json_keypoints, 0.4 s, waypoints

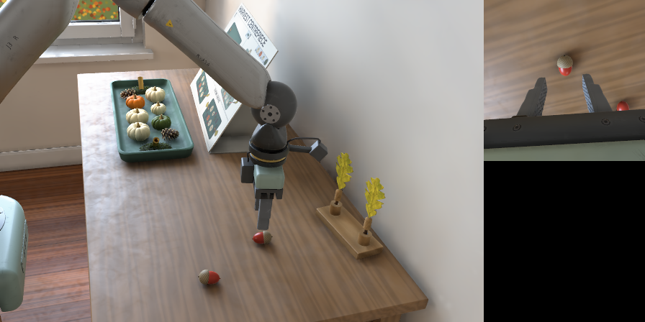R -75 -537 68, 0 0 -100, -97 23 0, 47. Camera -767 -252 635, 81 -28 -52, -29 -96 6
{"arm": {"points": [-75.0, -537.5, 187.9, -42.0, -545.0, 68.0, -107.0, -529.4, 67.8]}}

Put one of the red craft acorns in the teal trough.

{"arm": {"points": [-76.8, -537.4, 156.3, -44.5, -545.7, 36.3, -109.3, -529.4, 36.4]}}
